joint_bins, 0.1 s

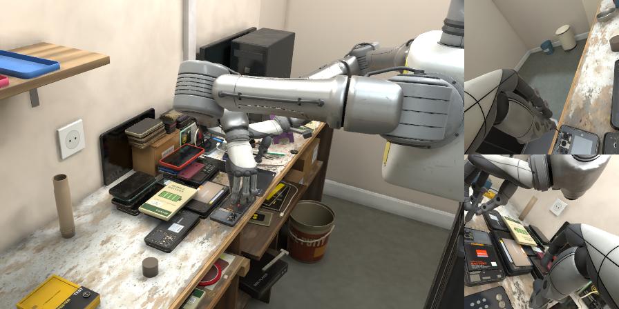R joints 44 65 -65 121 -157 26 -129, 529 -111 87, 29 30 -91, 64 64 42, 12, tips 16 31 122, 18 71 124, 7 47 80, -11 44 71. L joints 85 24 -104 80 -71 99 24, 467 82 80, -4 11 -99, 70 -71 -10, 0, tips 17 -43 133, 26 -59 136, 6 -60 135, -11 -65 130. Torso joints 714. Camera 80 967 710, 37 -81 -46, -90 -44 5

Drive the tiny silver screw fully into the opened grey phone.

128 128 128 128 128 128 128 29 128 128 128 128 128 128 128 128 128 128 128 128 131 125 126 135 119 128 118 0 128 128 128 128 128 128 128 128 128 128 128 128 128
